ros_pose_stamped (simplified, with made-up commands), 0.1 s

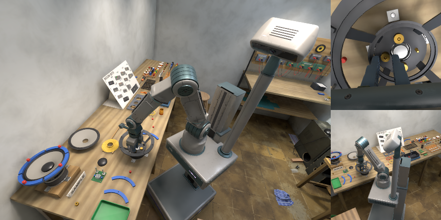R 367 -172 82, 0 0 -100, -83 -56 0, 21. Base. Camera 630 359 848, -52 -60 -62, -80 59 10
pose: {position: {x: 0.3667, y: -0.1719, z: 0.0825}, orientation: {x: -0.882, y: 0.471, z: -0.001, w: 0.001}}
gripper: {position: 0.0205}
base: {forward: 0.0000, left: 0.0000, turn_left: 0.000}

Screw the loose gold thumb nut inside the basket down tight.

pose: {position: {x: 0.3672, y: -0.1710, z: 0.0824}, orientation: {x: -0.974, y: 0.227, z: -0.001, w: 0.001}}
base: {forward: 0.0000, left: 0.0000, turn_left: -0.001}
